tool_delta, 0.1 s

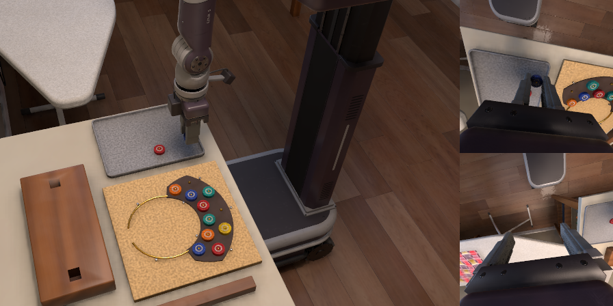R -108 690 1177, 0 100 0, 36 0 -93, 94. L -29 867 816, -1 100 -1, 36 0 -93, 24. Base. Camera 924, 5 75 66, 100 -7 0

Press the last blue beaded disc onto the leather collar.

R500500500 L501553484500501500476 B500500500
